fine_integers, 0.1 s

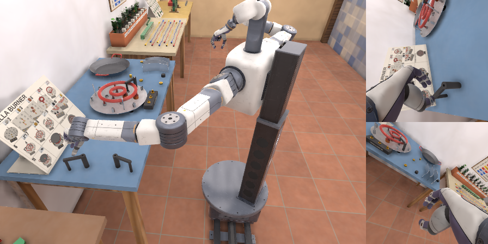R 420 -410 219, 0 0 -100, 94 34 0, 34, tips 15 22 124, 24 71 125, 6 71 125, -10 40 66, -22 40 60. L 497 708 117, 30 37 -88, -78 63 0, 29, tips 15 -24 124, 23 -69 125, 6 -69 125, -10 -40 66, -22 -39 60. Base. Camera -276 1015 819, 45 -64 -63, -82 -57 -1
42025,-41007,21908,17977,25754,43,3447,1503,2178,12403,2380,7118,12533,605,7132,12541,-968,4036,6562,-2157,3952,5967,49740,70821,11719,-11578,24189,2858,2916,1460,-2448,12421,2324,-6866,12534,631,-6861,12529,-1002,-4011,6606,-2167,-3867,5971,0,0,0

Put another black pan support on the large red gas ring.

42009,-40999,21916,17976,25756,35,3437,1494,2200,12448,2358,7177,12548,607,7212,12537,-969,4036,6566,-2163,3960,5948,49785,70778,11355,-11585,24189,2873,2888,1476,-2444,12419,2322,-6872,12532,629,-6867,12526,-1008,-4007,6590,-2119,-3918,5928,-5,3,3
